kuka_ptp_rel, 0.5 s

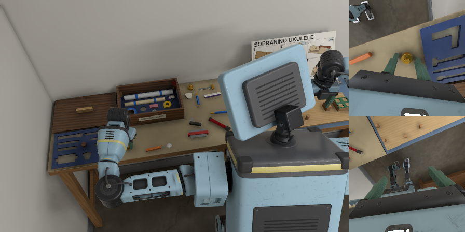R joints -3 136 82 119 -41 98 -104, 322 -174 272, 0 0 -100, 0 -100 0, 110. L joints 129 103 -91 109 -89 96 -16, 339 581 22, 0 0 -100, 38 93 0, 44. Torso joints 331. Base. Camera -424 351 1183, 62 0 -79, -3 -100 -3

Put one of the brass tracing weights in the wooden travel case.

L: PTP_REL {A1 0.13, A2 -0.22, A3 0.71, A4 -0.09, A5 0.25, A6 0.79, A7 0.13}
L: GRIP(24.2)
